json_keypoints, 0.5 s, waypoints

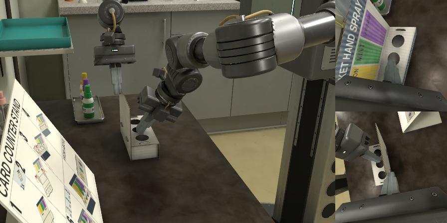R 558 -90 896, 6 40 -91, 99 -15 0, 0. L 518 -8 811, 40 -40 -82, -87 11 -47, 0. Camera 860 949 1315, -37 -84 -41, -92 39 2
{"right": {"points": [551.0, -138.6, 1005.6, 548.4, -88.9, 895.9, 568.2, -91.9, 895.9]}, "left": {"points": [470.4, 40.4, 909.6, 509.6, -6.6, 805.8, 527.0, -8.7, 815.3]}}

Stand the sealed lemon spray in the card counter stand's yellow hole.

{"right": {"points": [570.6, -185.8, 1028.2, 578.1, -137.3, 918.3, 597.0, -144.8, 918.1]}, "left": {"points": [460.5, 77.5, 940.6, 495.0, 31.4, 834.8, 513.3, 30.1, 843.3]}}
